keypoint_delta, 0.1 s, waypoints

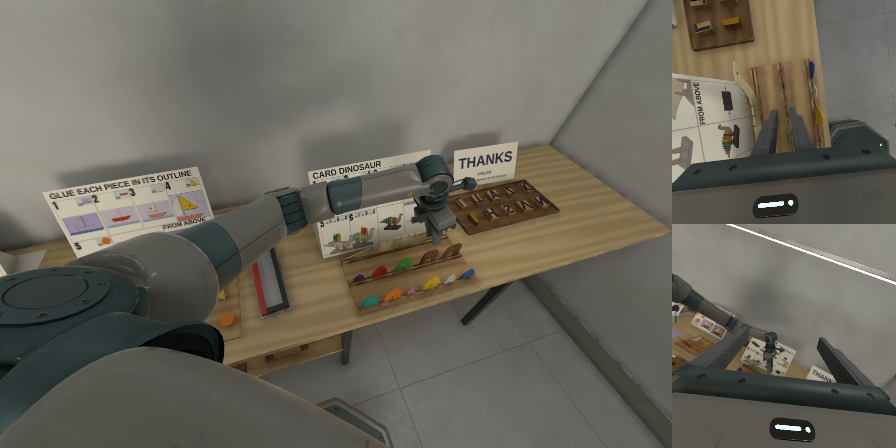R 476 130 60, -53 7 84, 82 -21 54, 128. L 285 615 473, 29 95 8, 28 0 -96, 22. Base. Head 27 49. Camera 776, 0 76 65, 100 0 0

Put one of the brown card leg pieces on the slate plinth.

R500500500500500500499500500 L510540501502499500502499500 B500500500 E498497
